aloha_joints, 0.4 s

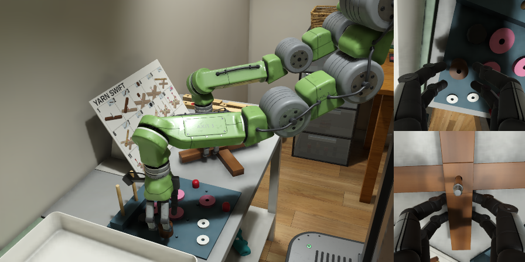R joints -31 23 33 30 34 -106 -66, 526 70 30, -3 -2 -100, -66 75 1, 33, tips 18 -24 146, 18 25 146, -18 25 146, -18 -24 146. L joints 32 10 45 39 38 -115 109, 502 457 58, 0 0 -100, 21 -98 0, 42, tips 18 29 147, 18 -29 146, -18 -29 146, -18 29 146. Torso joints 755. Base. Camera 143 1050 703, 34 -80 -49, -93 -36 -5
[0.552, 0.168, 0.783, 0.689, 0.670, -2.012, 1.899, 0.33, 0.018, 0.029, 0.147, 0.018, -0.029, 0.146, -0.018, -0.029, 0.146, -0.018, 0.029, 0.146, -0.539, 0.394, 0.576, 0.530, 0.591, -1.856, -1.160, 0.26, 0.018, -0.024, 0.146, 0.018, 0.025, 0.146, -0.018, 0.025, 0.146, -0.018, -0.024, 0.146, 0.755, 0.000, 0.000, 0.000]

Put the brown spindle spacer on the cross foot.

[0.552, 0.194, 0.704, 0.674, 0.616, -1.909, 1.845, 0.33, 0.018, 0.029, 0.147, 0.018, -0.029, 0.146, -0.018, -0.029, 0.146, -0.018, 0.029, 0.146, -0.540, 0.414, 0.540, 0.519, 0.572, -1.818, -1.177, 0.15, 0.018, 0.007, 0.131, 0.018, -0.019, 0.121, -0.018, -0.020, 0.120, -0.018, 0.020, 0.120, 0.755, 0.000, 0.000, 0.000]
